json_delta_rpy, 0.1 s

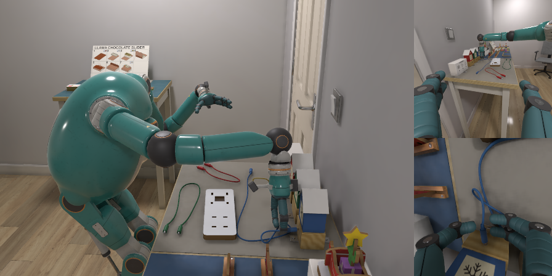R 592 -547 32, 3 -34 -94, 3 94 -34, 21, tips 0 -20 130, 12 18 130, -12 18 131. L 403 185 147, 25 -97 -7, -96 -24 -13, 126, tips 0 75 145, 12 -74 147, -12 -74 147. Base. Camera 430 -1385 623, -3 93 -37, 100 3 -2

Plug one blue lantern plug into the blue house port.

{"right": {"position": {"x": 3.2, "y": -0.9, "z": -2.7}, "rotation": {"roll": 0.0, "pitch": -0.5, "yaw": 0.6}}}
